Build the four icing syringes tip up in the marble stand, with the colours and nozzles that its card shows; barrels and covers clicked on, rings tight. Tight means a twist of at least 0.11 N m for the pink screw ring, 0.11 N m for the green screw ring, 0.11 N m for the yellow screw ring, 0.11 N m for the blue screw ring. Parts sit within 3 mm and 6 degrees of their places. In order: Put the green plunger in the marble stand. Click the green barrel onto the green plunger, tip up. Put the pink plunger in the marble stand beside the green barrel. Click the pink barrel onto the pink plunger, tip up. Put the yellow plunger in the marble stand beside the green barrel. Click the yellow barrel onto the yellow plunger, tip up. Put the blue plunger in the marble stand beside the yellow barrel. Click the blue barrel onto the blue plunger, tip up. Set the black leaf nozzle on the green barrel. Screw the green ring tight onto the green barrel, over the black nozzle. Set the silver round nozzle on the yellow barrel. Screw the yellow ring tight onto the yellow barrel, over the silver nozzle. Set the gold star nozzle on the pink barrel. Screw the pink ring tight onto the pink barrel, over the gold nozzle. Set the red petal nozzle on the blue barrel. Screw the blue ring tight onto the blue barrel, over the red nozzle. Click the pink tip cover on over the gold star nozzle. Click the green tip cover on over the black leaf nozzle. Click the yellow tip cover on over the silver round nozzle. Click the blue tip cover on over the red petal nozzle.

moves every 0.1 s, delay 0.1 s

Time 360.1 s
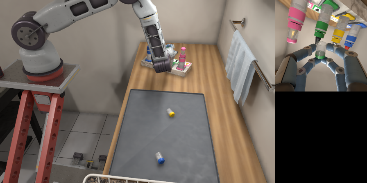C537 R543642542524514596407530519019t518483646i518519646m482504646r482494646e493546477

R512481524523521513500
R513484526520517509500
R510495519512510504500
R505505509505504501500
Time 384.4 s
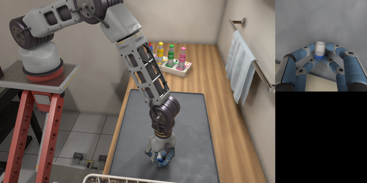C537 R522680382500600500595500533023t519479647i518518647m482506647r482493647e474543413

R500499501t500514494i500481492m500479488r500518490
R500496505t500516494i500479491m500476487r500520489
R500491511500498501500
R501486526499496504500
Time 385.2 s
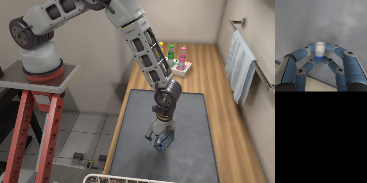C537 R521672398491600498592509539020t519481646i518516646m482504646r482494646e477535425

R500484563494490512500t500517493i500477490m500476485r500522487
R500485563491490511500t500515494i500479491m500477487r500520489
R500485563489490510500t500517493i500478490m500476485r500522487
R500485564486489508500t499515494i500479491m500477487r500520489
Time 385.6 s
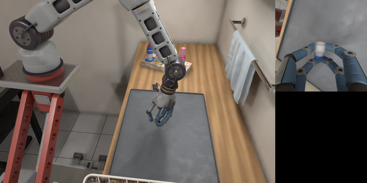C537 R521666423476596486583527549019t519481646i518516646m482504646r482494646e482530446

R499485564484488507500t499517493i500478490m500476485r500522487
R499485564482487505500t500515494i500479491m500477487r500520489
R499485564481487503500
R498486564479486499500
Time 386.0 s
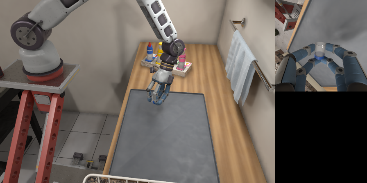C537 R520659449472587460570547553019t518481646i518516646m482504646r482494646e483528472

R497486564478485497500
R497486564479484493500
R497486563479484490500
R496486562480483487500
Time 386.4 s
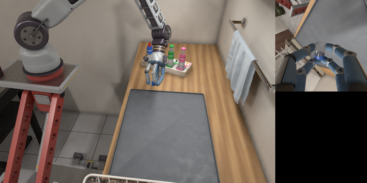C537 R520652475488571431562560551019t519481646i518516646m482504646r482494646e479529500

R496487562481483484500t500517493i500478490m500476485r500522487
R496486562484482482500t500516494i500479491m500477487r500520489
R496487562486482480500t499517493i500478490m500476485r500522487
R496485561489482478500t499515494i500479491m500477487r500520489
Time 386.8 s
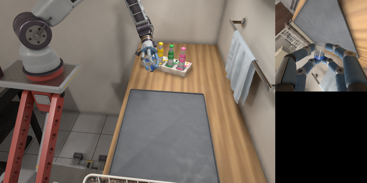C537 R519646501521550416563559551019t519481646i518516646m482504646r482494646e468534525

R496486560492482477500t500517493i500478490m500476485r500522487
R497486559495483476500t500516494i500479491m500477487r500520489
R497487560498483476500t500518493i500476490m500474485r500523487
R498486560501484476500t500520491i500473487m500472482r500526484
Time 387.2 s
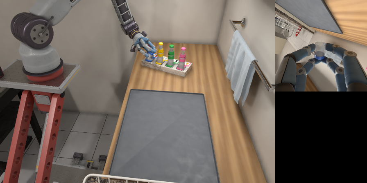C537 R519639527555527421566544561019t518481646i518516646m482504646r482494646e456540542

R497486560503484477500t500522490i500470485m500469479r500529482
R498487560506485478500i500471485
R498490559507486479500
R499498554508488482500
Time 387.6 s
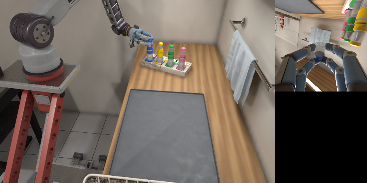C537 R518633553577508437561519577019t518481646i518516646m482503646r482494646e446546553

R499508546507490486500
R500513528504494492500
R500513512
R500508502t500519492i500474488m500472483r500525485
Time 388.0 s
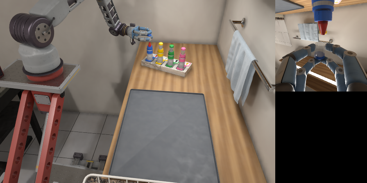C537 R518634572585497448552500585019t518481646i518516646m482503646r482494646e442557560

Rt500515494i500480492m500477487r500520489
R500500499500499500500
R500500500
Ri500479491
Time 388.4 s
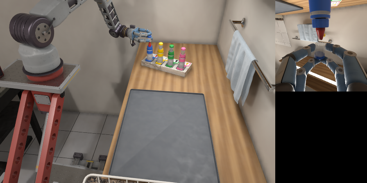C537 R518636572586496448552499586019t519481646i518516646m482504646r482494646e442559560

R501501500499500501500
R502503501495500503500
R503507502491500505500
R502514502491500504500
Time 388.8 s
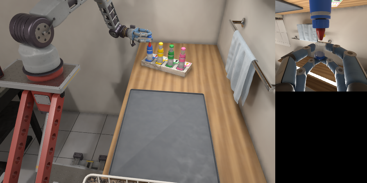C537 R518636573586496449551503586019t519481646i518516646m482504646r482493646e442559560

R501519501495500502500
R501520500
R500517499
R502514499
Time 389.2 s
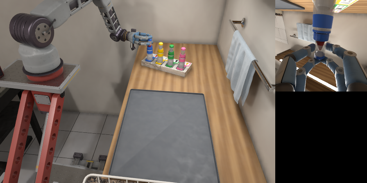C537 R519643573586495449551512585019t519481646i518516646m482504646r482493646e443566561

R503512498
R503512498t500518492i500476489m500474484r500523486
R500510499t501520492i500473487m500472482r500526484
R500505499t501522490i500471484m500470479r500529481
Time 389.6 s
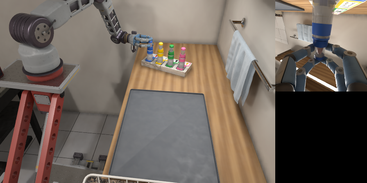C537 R520646573586494449551511585019t518480646i518515646m482503646r482493646e443569561

R499501500i500471485r500529482
R499499500
R499497500m500470480
R499497500
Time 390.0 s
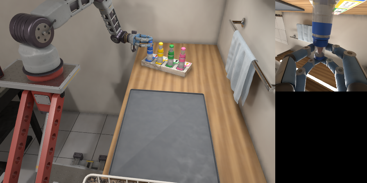C537 R520645573586495449551512585018t519481646i518515646m482503646r482493646e443568561

Rt499519492i500474487m500473483r500526485
Rt499520491i500472485m500471481r500528483
R500498500t499521491i500470485m500470480r500529482
Rt500516494i500477490m500476486r500523488
Rt500506498i500492497m500491496r500508496
Rt500499500i500500501m500501500r500499500
